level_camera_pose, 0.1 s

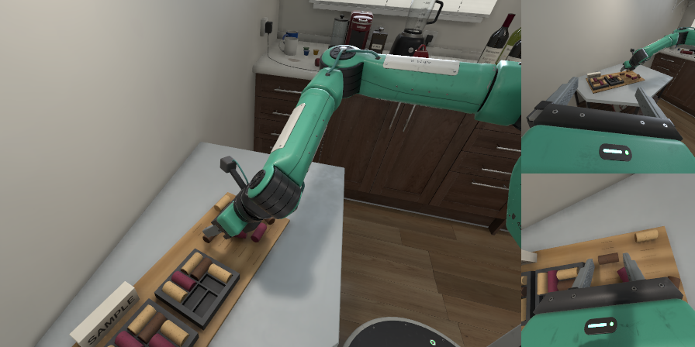R -77 486 416, -55 77 32, 51 1 86, 55. L 114 259 -137, -55 13 82, 83 12 54, 110. Base. Camera 554, 3 63 78, 100 -4 0
R481621354445577532551501586055 L528565216445513582583512554110 B500500500

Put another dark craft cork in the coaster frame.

R477626356445577532551500586055
